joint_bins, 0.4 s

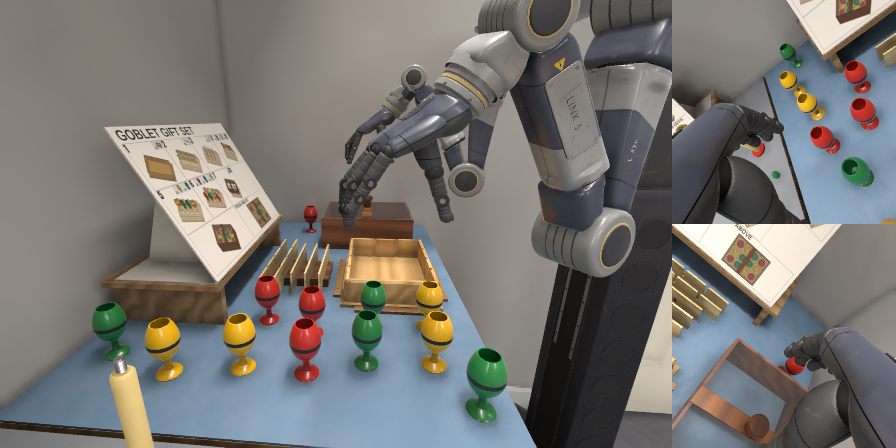R joints 28 12 -5 132 15 -108 -13, 385 -276 253, 0 0 -100, 100 0 0, 96, tips 15 -12 123, 21 106 124, 4 106 125, -13 107 122, -28 104 102. L joints 29 13 -4 131 16 -109 -15, 384 283 253, 0 0 -100, -100 0 0, 96, tips 15 12 123, 21 -106 124, 4 -106 125, -13 -107 122, -28 -104 102. Torso joints 684. Base. Camera 444 677 364, 4 -95 -30, -100 -4 -1

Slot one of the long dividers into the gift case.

128 127 128 130 128 127 128 255 128 128 128 128 128 128 128 128 128 128 128 128 128 128 128 129 127 129 129 129 128 127 255 128 128 128 128 128 128 128 128 128 128 128 128 128 128 128 128 175 112 118
